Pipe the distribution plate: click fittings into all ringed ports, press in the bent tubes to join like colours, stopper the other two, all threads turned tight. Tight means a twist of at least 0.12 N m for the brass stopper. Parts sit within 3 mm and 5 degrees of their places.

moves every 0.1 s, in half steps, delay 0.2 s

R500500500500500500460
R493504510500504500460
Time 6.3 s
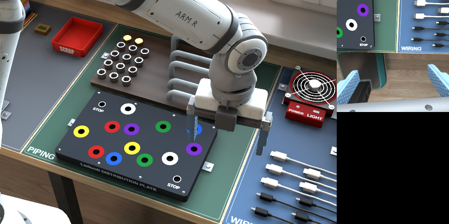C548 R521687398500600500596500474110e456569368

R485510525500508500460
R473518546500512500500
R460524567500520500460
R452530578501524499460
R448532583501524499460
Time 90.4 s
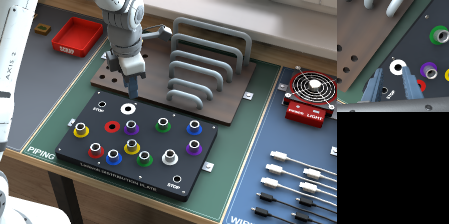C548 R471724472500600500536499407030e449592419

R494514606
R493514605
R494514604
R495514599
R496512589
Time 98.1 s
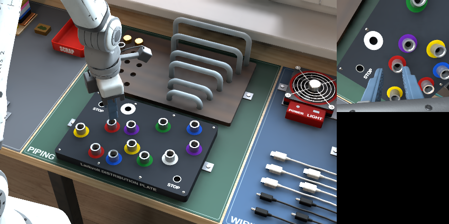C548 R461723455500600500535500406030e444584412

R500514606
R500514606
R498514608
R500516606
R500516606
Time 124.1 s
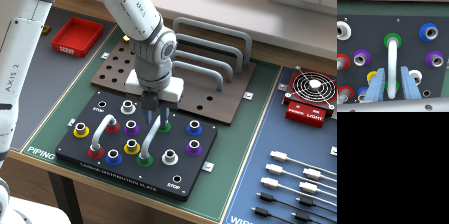C548 R488721442500600500598500479025e459583402

R519498542500464500500
R519498542501464499500
R519500542501464499500
R520500540500466500500
R521500542500466500500
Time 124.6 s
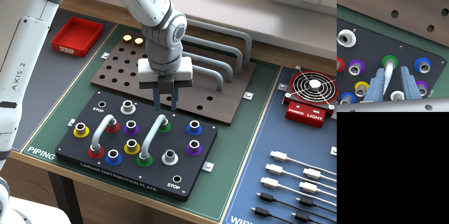C548 R494720453500600500599500513025e461587407

R520498540500464500500
R519498542500464500500
R519500542500466500500
R520500540500466500500
R520498540501464499500
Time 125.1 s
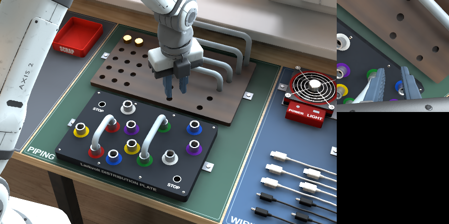C548 R499720464500600500589500545025e463593412

R519498542501464499500
R519498542500464500500
R519500542500464500500
R520500540500466500500
R520498540500466500500
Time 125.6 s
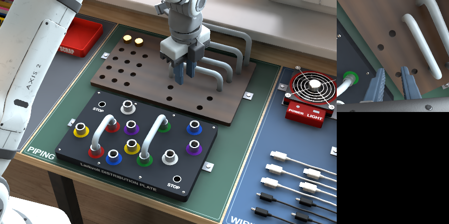C548 R504720476500600500569500572025e466599417

R521498542501464499500
R518500539501466499500
R515504533500470500500
R512506528500476500500
R508504515500486500500
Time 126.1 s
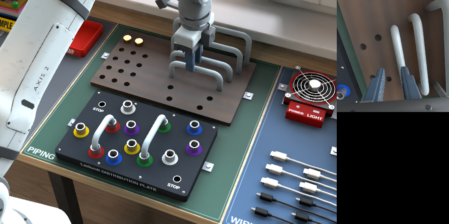C548 R509720486500600500543500590025e468607422

hold
hold
hold
R499512499
R499524499
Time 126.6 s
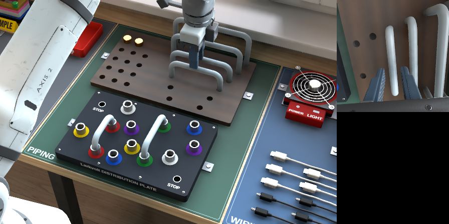C548 R510721488500600500537500593025e469609424

R500526500
R500522500
R500514500
R500508500
hold
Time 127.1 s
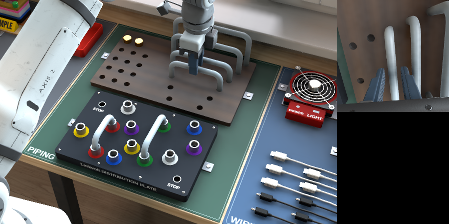C548 R510726488500600500537500593025e470612425

hold
R499500499500500500475
hold
R500500500
hold
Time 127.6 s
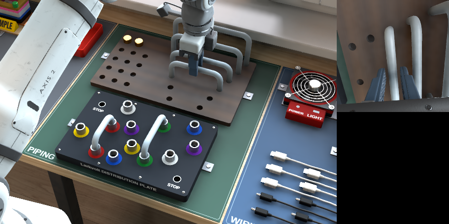C548 R510727488500600500537500593014e470612425

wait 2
R500496500
R500478500
R497458497
R487452488
R475458474
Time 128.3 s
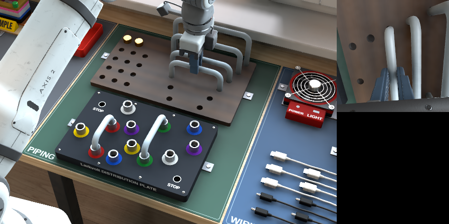C548 R510724488500600500537500593012e469610424

R453466454
R434470436
R424472429
R424474426
R424476426
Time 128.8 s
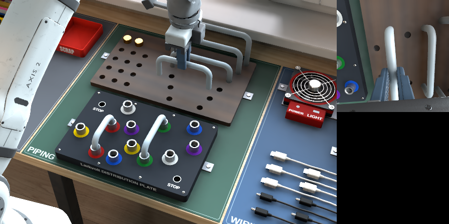C548 R498714477500600500537500593012e460593414

R424476426
R422476425
R422480425
R424486426
R425494428
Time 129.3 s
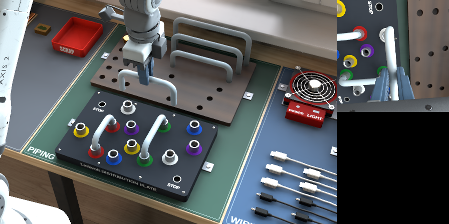C548 R477708457500600500537500593012e447578400

R431514433
R441534446
R466540469
R487534488
R496520496
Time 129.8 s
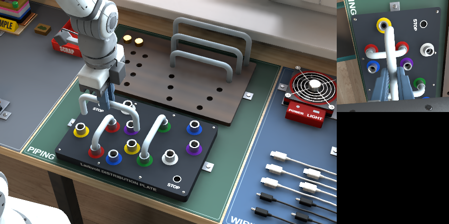C548 R459711439500600500537500593012e440573395

hold
hold
hold
R501506501
R500512500
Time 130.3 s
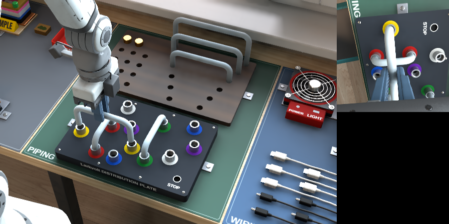C548 R458715438500600500537500593012e441574397

R500514500
R500512500
R500510500
R500508500
hold
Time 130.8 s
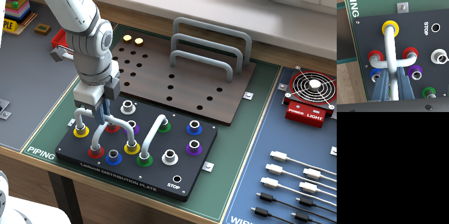C548 R459718439500600500537500593012e442576400

hold
hold
R500512500
R500524500
R500526500
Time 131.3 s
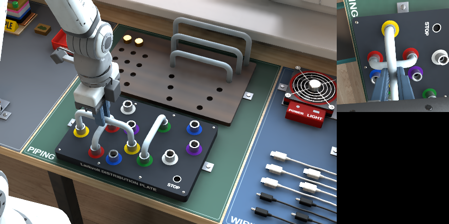C548 R459719439500600500537500593012e443577401

R500530500
R500532500
R499530499
R499520499
R499510499
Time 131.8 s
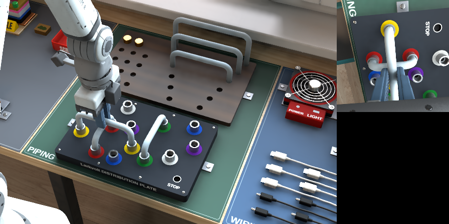C548 R459720439500600500537500593012e443577402

R499506499
R500504500499500501513
hold
hold
R499500499500500500500
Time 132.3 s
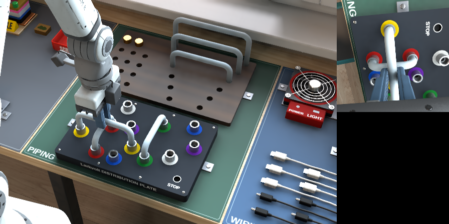C548 R459721439500600500537500593023e443578402

R499496499
R500486500
R501474501
R506466505
R515466516
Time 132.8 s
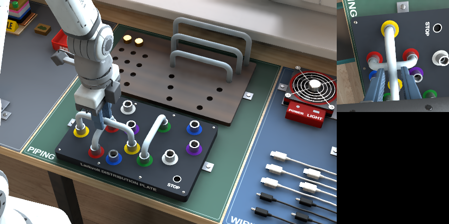C548 R459718439500600500537500593025e442576400

R534478537
R553494555
R565506566
R569510572
R571510574
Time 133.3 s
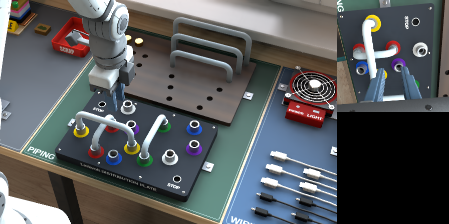C548 R469714450500600500537500593025e446578402

R571512574
R569512572
R569510572
R569510572
R571510574
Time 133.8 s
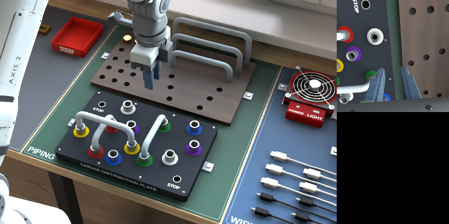C548 R488717470500600500537501593025e457591414

R571510574
R569512572
R565512568
R557508562
R543506545
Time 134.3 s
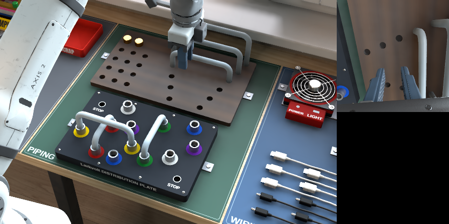C548 R507720490499600499537501593025e467609424

R528504529
R512500514
hold
hold
R500500500
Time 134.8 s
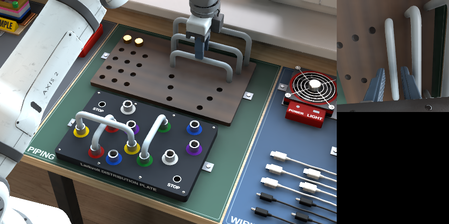C548 R513721497500600500537500593025e470617428

R500502500
R500512500
R500522500
R500526500
R500522500
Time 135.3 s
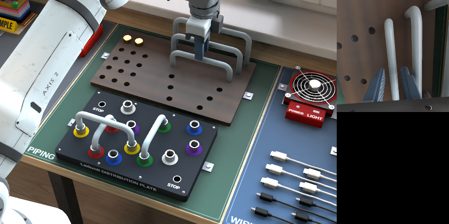C548 R513723497500600500537500593025e471618428

R500514500
R500508500
hold
hold
R499500499500500500475
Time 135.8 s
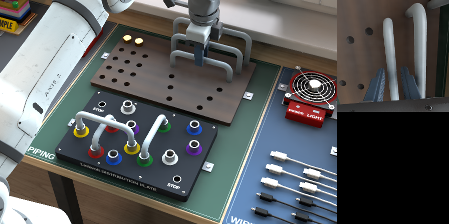C548 R513727497500600500537500593025e471620429

hold
hold
hold
hold
hold
R500496500
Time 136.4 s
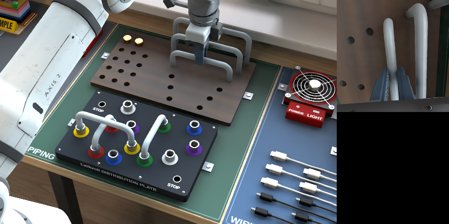C548 R513727497500600500537500593012e471620429

R500478500
R500460497
R492458482
R485470464
R475480439
R467488418
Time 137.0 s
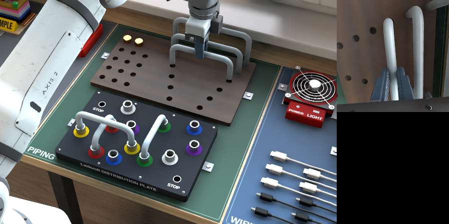C548 R512720495500600500537500593012e469612425

R463490405
R461490404
R463490405
R463490405
R461490404
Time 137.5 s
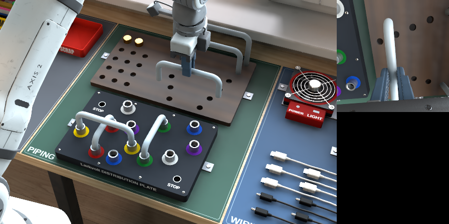C548 R503717472500600501537499593012e464594413

R463490405
R464492412
R469494422
R477498443
R485502464
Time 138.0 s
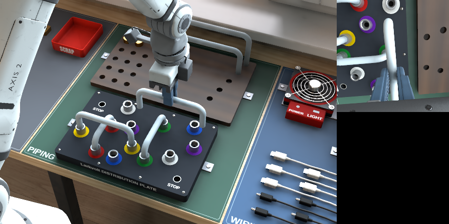C548 R493715447500600500537500593012e458581399

R494504483
hold
R500500500
hold
hold
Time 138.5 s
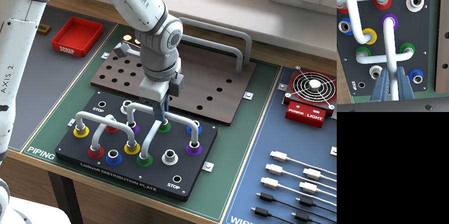C548 R491715440500600500537500593012e458580397

R500506500
R500512500
R500512500
R500510500
R500510500
R500508500
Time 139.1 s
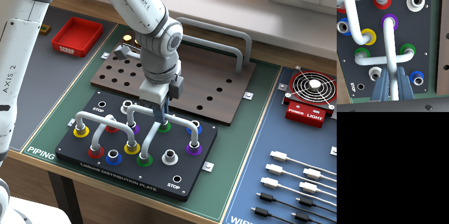C548 R491717440500600500537500593012e459581399

R500504500
hold
R500500500
hold
R500502500
R500512500
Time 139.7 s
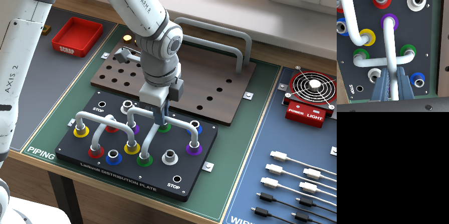C548 R491719440500600500537500593012e459582399

R500522500
R500524500
R500530500
R500532500
R500530500
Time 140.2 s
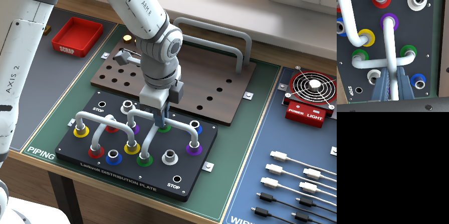C548 R491720440500600500537500593012e460583401

R500522500
R500512500
R500508500
R500506500499500501513
hold
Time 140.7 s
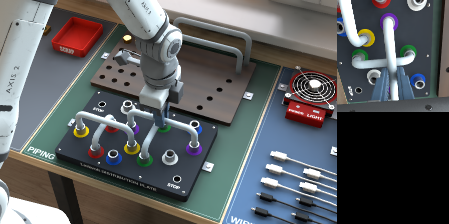C548 R491720440500600500537499593012e460583400

hold
hold
R500500500500500500500
hold
R500496500
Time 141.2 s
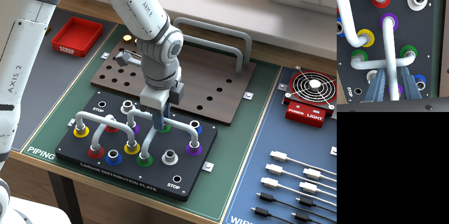C548 R491721440500600500537500593025e460583401

R500486500
R501474501
R503464508
R508462521
R519474547
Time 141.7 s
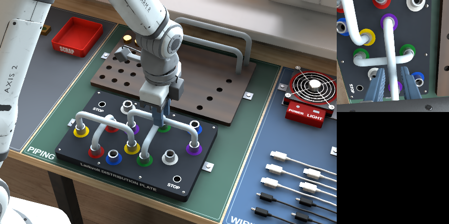C548 R491716441500600500537500593025e458581398

R530488574
R536498591
R537500595
R539500596
R539502596
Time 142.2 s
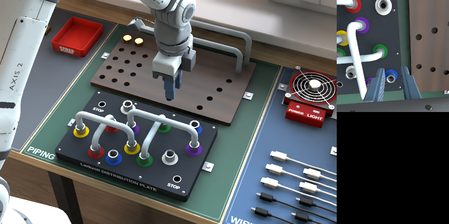C548 R499712460500600500537500593025e461587406

R539502596
R539500596
R539500596
R540502595
R537502589
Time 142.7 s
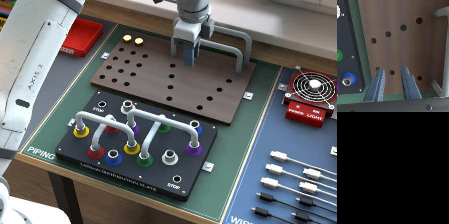C548 R509712487499600500537501593025e467604420

R533500582
R524498563
R516500539
R509498517
hold
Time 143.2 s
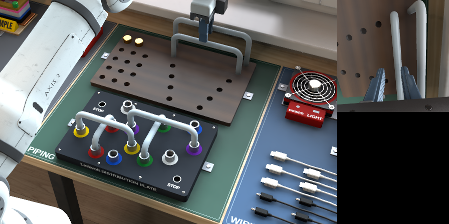C548 R516713505499600500537501593025e471623430

hold
R500500500
R500502500
R500510500
R499520499
R499528499
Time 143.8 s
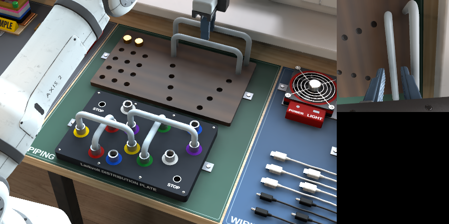C548 R517713506500600500537500593025e471624431

R500528500
R501524501
R500520500
R499514499
R500506500
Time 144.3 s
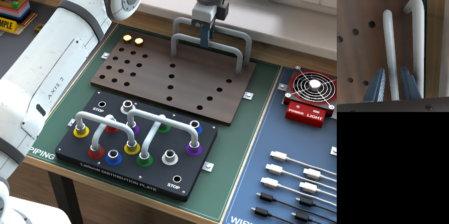C548 R517720506500600500537500593025e472627432

R500502500
R500500500
hold
R500498500500500500475
hold
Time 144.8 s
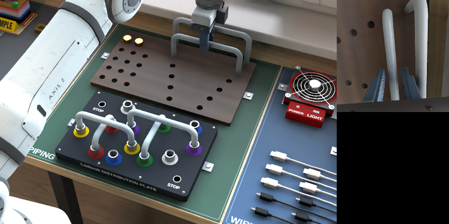C548 R517722506500600500537500593025e472628432

hold
hold
hold
hold
R500496500
R500478500
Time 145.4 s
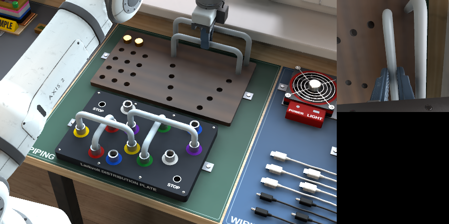C548 R517722506500600500537500593012e472628432

R498460496
R491456483500504500500
R482462470500510500500
R468464446500514500500
R458464425500518500500
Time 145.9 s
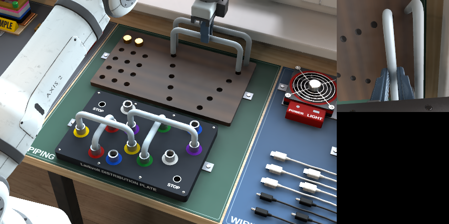C548 R515714504500600500539500592012e470619429

R453462413500520500500
R451464411499520501500
R452466414499520501500
R450466415499520501500
R450464413499520501500
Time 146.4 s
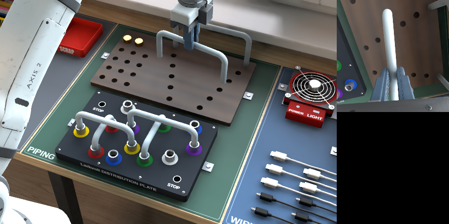C548 R504705483500600501555499584012e461594414

R450464413499520501500
R450466413499522499500
R452472414499520499500
R453494418499518501500
R459520426499518501500
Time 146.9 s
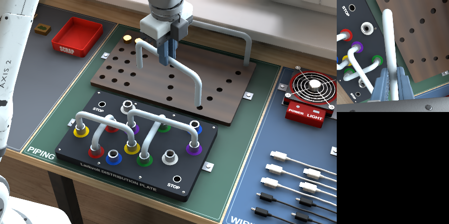C548 R491695459501600501570499571012e450576396

R471550449499518501500
R482566470500518500500
R492560485500514500500
R497540494500508500500
R499520499
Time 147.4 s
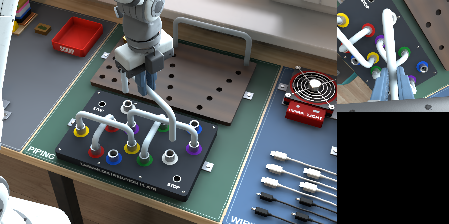C548 R482706445500600500581500559012e450576395

hold
hold
hold
hold
R501506501
R501512501
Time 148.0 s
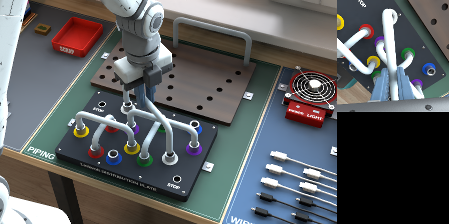C548 R482709444500600500582500557012e451577396

R501512501
R500510500
R500510500
R500510500
hold
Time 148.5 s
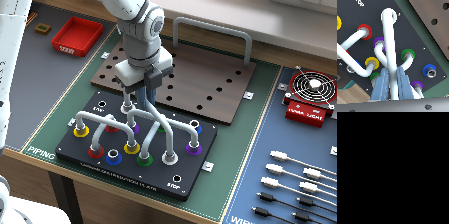C548 R482713444500600500582500557012e452578398

hold
hold
R500512500
R500524500
R500526500
